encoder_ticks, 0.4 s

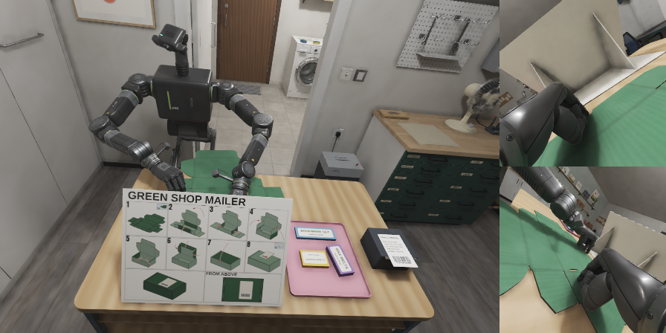R joints 80 16 -69 74 77 -32 -11, 649 99 872, 27 43 -86, 46 73 51, 0, tips 21 44 80, 17 50 125, 6 44 74, -10 40 66, -22 39 59. L joints 92 38 -93 58 37 -13 58, 810 279 870, 57 -14 -81, -81 7 -58, 0, tips 21 -44 81, 17 -48 124, 6 -44 74, -10 -40 67, -22 -38 59. Torso joints 179. Base. Camera 1358 278 1564, -79 8 -61, 2 99 10
2962,2233,1262,2890,2929,1688,1928,0,21,44,80,17,50,125,6,44,74,-10,40,66,-22,39,59,3100,2483,994,2706,2473,1899,2710,0,21,-44,81,17,-48,124,6,-44,74,-10,-40,67,-22,-38,59,179,0,0,2048

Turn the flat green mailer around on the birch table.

2962,2231,1260,2885,2931,1686,1925,0,21,44,80,17,48,124,6,43,74,-10,40,66,-22,39,59,3175,2604,890,2852,2597,1881,2653,0,21,-44,81,17,-48,125,6,-44,74,-10,-40,67,-22,-38,59,179,0,0,2048
